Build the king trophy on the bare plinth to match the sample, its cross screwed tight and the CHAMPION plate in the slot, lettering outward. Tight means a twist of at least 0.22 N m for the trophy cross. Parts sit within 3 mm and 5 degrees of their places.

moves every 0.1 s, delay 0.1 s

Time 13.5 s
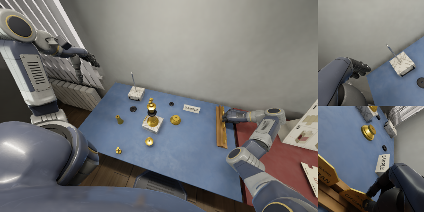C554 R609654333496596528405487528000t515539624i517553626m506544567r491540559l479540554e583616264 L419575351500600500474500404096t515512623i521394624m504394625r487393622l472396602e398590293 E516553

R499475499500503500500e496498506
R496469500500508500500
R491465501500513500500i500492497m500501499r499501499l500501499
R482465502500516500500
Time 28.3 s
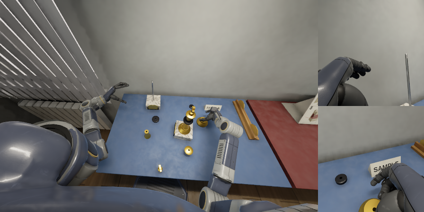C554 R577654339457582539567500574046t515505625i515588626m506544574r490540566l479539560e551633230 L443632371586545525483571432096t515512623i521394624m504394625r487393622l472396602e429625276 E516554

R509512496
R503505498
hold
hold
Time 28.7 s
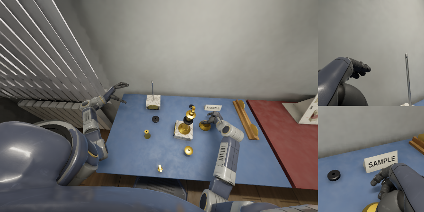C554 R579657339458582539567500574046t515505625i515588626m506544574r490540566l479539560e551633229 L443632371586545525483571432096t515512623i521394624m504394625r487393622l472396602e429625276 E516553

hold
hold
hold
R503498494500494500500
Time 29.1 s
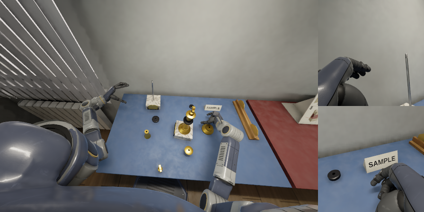C554 R579657339458582539567500574046t515505625i515588626m506544574r490540566l479539560e551633229 L443632371586545525483571432096t515512623i521394624m504394625r487393622l472396602e429625276 E516553

R506497490500488500500
R507497488500485500500
R507497488500484500500
R507496487500484501500
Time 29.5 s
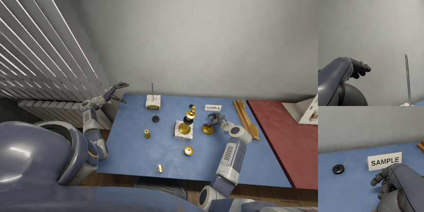C554 R582656333450582527548500588046t515505625i515588626m506544574r490540566l479539560e552632233 L443632371586545525483571432096t515512623i521394624m504394625r487393622l472396602e429625276 E516553

R507496487500484501500
R507498487500484500500
R506499487500485500500
R506503488500489500500
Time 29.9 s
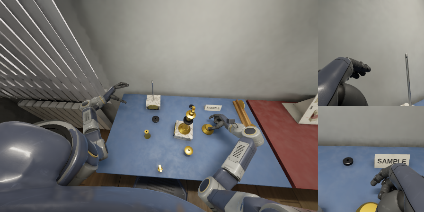C554 R584656328445582516528500596046t515505625i515588626m506544574r490540566l479539560e554631241 L443632371586545525483571432096t515512623i521394624m504394625r487393622l472396602e429625276 E516553

R505506490500493500500
R502505494500496500500
R501502497
hold
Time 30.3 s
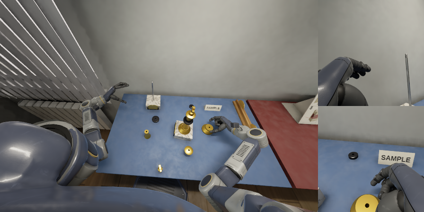C554 R585658325444582513521500598046t515505625i515588626m506544574r490540566l479539560e555631242 L443632371586545525483571432096t515512623i521394624m504394625r487393622l472396602e429625276 E516553

hold
R500505499
R499511499
R499513499
R500512499
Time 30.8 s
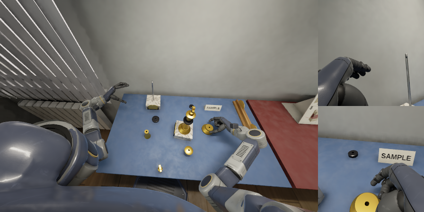C554 R585661325444582512522500598046t515505625i515588626m506544574r490540566l479539560e554631241 L443632371586545525483571432096t515512623i521394624m504394625r487393622l472396602e429625276 E516553

hold
hold
hold
R500500499t500507500i500493500
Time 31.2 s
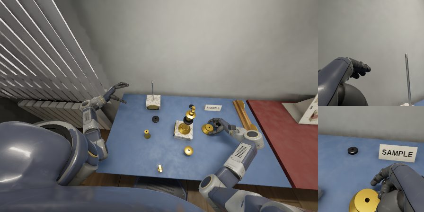C554 R585663325444582513522500598045t515505625i515588626m506544574r490540566l479539560e554631241 L443632371586545525483571432096t515512623i521394624m504394625r487393622l472396602e429625276 E516553

Rt500511500i500490500
Rt500510500i500490500
Rt500509500i500489500
Rt500499500i500494500
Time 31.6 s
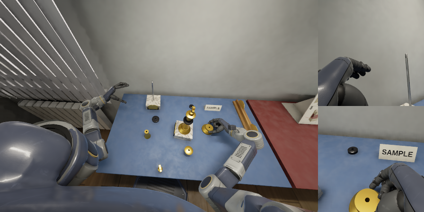C554 R585663325444582513522500598029t515515625i515576626m506544574r490540566l479539560e554631241 L443632371586545525483571432096t515512623i521394624m504394625r487393622l472396602e429625276 E516553

Rt500498499i500498499
Rt501505499i501492498m500500499r500500499l500500499
Rt501513498i502486497m500500497r500500497l501500497
Rt501517498i502484497
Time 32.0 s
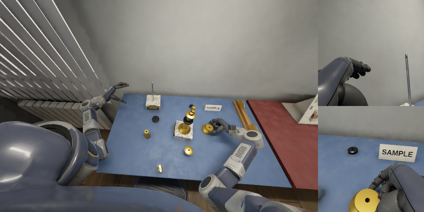C554 R585663325444582512522500598028t515515624i515572625m507544572r490540564l479539558e554631241 L443632371586545525483571432096t515512623i521394624m504394625r487393622l472396602e429625276 E516553

Rm500500497r500500497l501501497
Rt501518497i502483496m500500497r500500497l501500497
Rt501518497m500500497l500500498
Rm500500497r500500497l500500498
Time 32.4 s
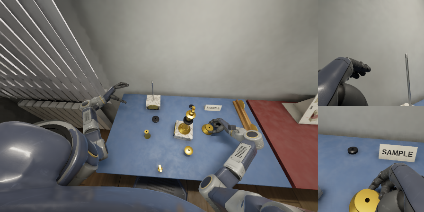C554 R585663325444582512522500598027t515516624i515572625m507544569r490540561l479539555e554631241 L443632371586545525483571432096t515512623i521394624m504394625r487393622l472396602e429625276 E516553

hold
Rm500500497r500501497l500501498
R500494499
R500485499500501500500m500500497r500501498l500501498
R497475502500504500500
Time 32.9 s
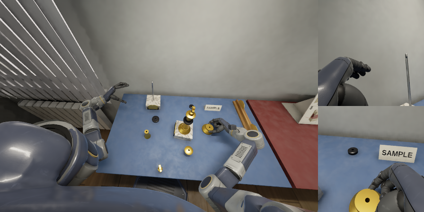C554 R585660325444582513522500597027t515516624i515572625m507544565r490541558l479541552e554631241 L443632371586545525483571432096t515512623i521394624m504394625r487393622l472396602e429625275 E516553

R492467507500507500500
R484465515500509500500t502518497m500501498r500501499l500501499
R475468524500509500500
R470471529500510500500e492498507
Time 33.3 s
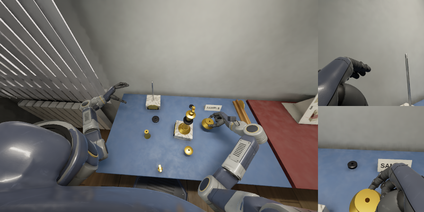C554 R578646332446582519534500594028t515516624i515572625m507545563r490542557l478542551e553631240 L443632371586545525483571432096t515512623i521394624m504394625r487393622l472396602e429626276 E516554

R469471530500510500500r499501499
R469471528501510500500
R468471527501510500500
R467471525500511501500
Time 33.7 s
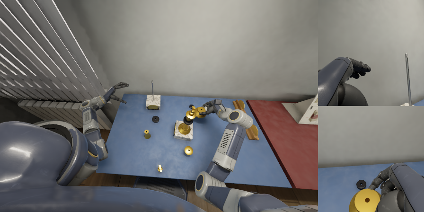C554 R562633347451582529550500587028t515516624i516572625m507545562r490543556l478542551e549630245 L443632371586545525483571432096t515512623i521394624m504394625r487393622l472396602e429625275 E516553

R465470523500511501500
R463471520500510500500
R462471517500510500500
R461471515500511500500
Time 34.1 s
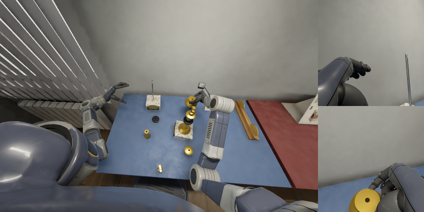C554 R546620356456582536563500577028t515516624i516572625m507545562r490543556l478542551e543627254 L443633371586545525483571432096t515512623i521394624m504394625r487393622l472396602e429625275 E516553

R459470512500511500500
R458470508501510500500
R457471505501510500500
R457472504500510500500
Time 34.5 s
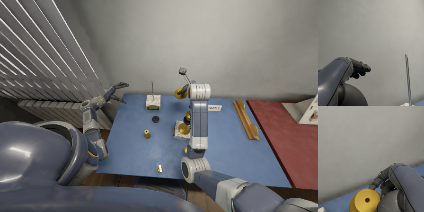C554 R529609360461582543574500568028t515516624i516572625m507545562r490543556l478542551e534621262 L443633371586545525483571432096t515512623i521394624m504394625r487393622l472396602e429626275 E516553

R457472504500510500500
R458475505500509500500
R460480506500508500500
R463488508500506500500
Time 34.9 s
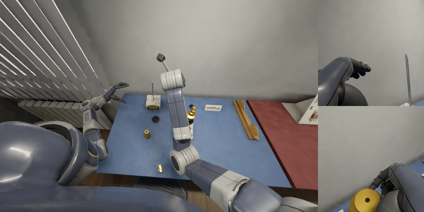C554 R508598364468582548583500555028t515516624i516572625m507545562r490543556l478542551e523611269 L444633371586545525483571432096t515512623i521394624m504394625r487393622l472396602e430626275 E516553

R467496510
R474502509500501501500
R481504507t503518497
R488503505
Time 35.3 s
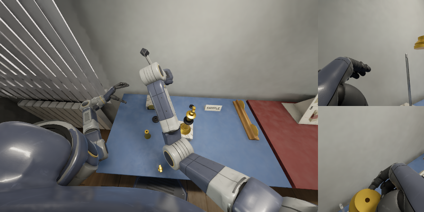C554 R498599367469582548584500554028t515516624i516572625m507545562r490543556l478542551e518605271 L444633371586545525483571432096t515512623i521394624m504394625r487393622l472396602e430626275 E516553

R495501501
hold
hold
hold
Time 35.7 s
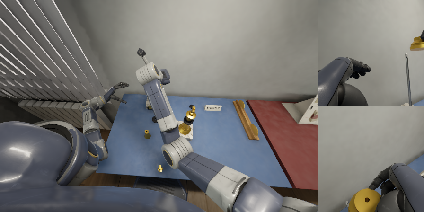C554 R496599368469582548584500554028t516516624i515572625m507545562r490543556l478542551e517605271 L444633371586545525483571432096t515512623i521394624m504394625r487393622l472396602e430626275 E516553

R497499506
R493499513500500499500
R490498517
R489498518501500499500
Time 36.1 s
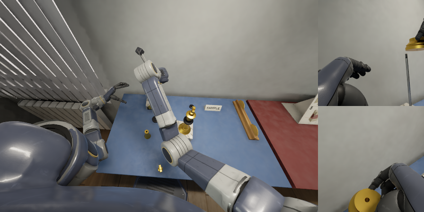C554 R493599375470582548584499554028t516516624i516572625m507545562r490543556l478542551e516600274 L444633371586545525483571432096t515512623i521394624m504394625r487393622l472396602e430626275 E516554

R490498516
R493499511
R497501505
R500504500
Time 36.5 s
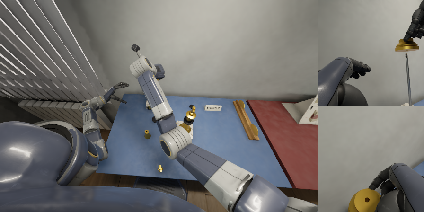C554 R490600379470582549584499554028t516516624i515572625m507545562r490543556l478542551e515595278 L444633371586545525483571432096t515512623i521394624m504394625r487393622l472396602e430626275 E516553

R501507498
R501509498
R501511498
R501514499
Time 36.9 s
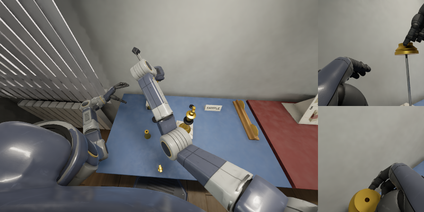C554 R490604379470582549584499554028t516516624i515572625m507545562r490543556l478542551e516598277 L444633371586545525483571432096t515512623i521394624m504394625r487393622l472396602e430626275 E516553

R501523499t500518497
R501533498
R501537498e503512491
R501538498
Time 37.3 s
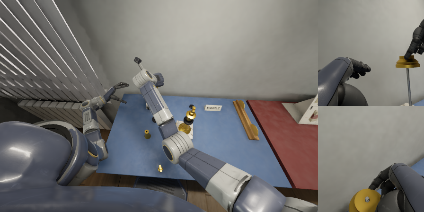C554 R490620379470582549584499554028t515516624i515572625m507545562r490543556l478542551e518603274 L444633371586545525483571432096t515512623i521394624m504394625r487393622l472396602e430626275 E516553

R501539498
R501538499
R501537499
R501537498
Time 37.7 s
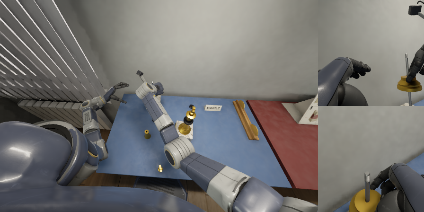C554 R490636379470582549584499554028t515516624i515572625m507545562r490543556l478542551e520607271 L444633371586545525483571432096t515512623i521394624m504394625r487393622l472396602e430626275 E516553

R501534498
R501530498
R501520498
R501512498t501513498i501487497
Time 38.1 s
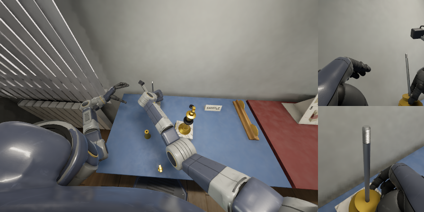C554 R490649379470582549584499554028t515516624i515572625m507545562r490543556l478542551e522608271 L444633371586545525483571432096t515512623i521394624m504394625r487393622l472396602e430626275 E516553

R501505499t500505500i500496500
R501501499t500499500i500501500
Rt500498500i501502500
Rt500497500i501503500
Rt500497500
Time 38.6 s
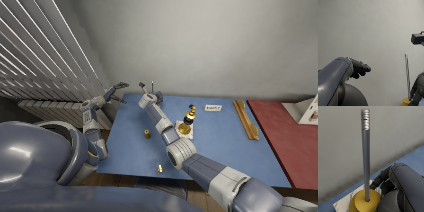C554 R490651379470582549584499554032t515513624i516576625m507545562r490543556l478542551e522608271 L444633371586545525483571432096t515512623i521394624m504394625r487393622l472396602e430626275 E516554

Ri500502500
Rt500501500i499503500m500499505r500500503l500498504
Ri499503500m500498507r500499504l500499503
Rt500502500m500498508r500498507l501498506
Rm500500506r500499504l501500503
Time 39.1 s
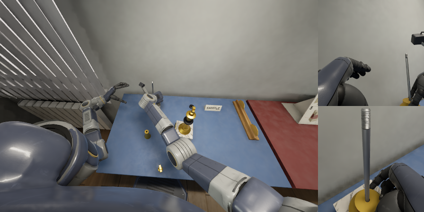C554 R490651379470582549584499554033t515513624i515579625m507543569r490541560l478540555e522608271 L444633371586545525483571432096t515512623i521394624m504394625r487393622l472396602e430626275 E516553

Rm500501505r500501503l500500503
Rr500500502l500500502
R502499497t500497500i500504500r500500502
R505496491
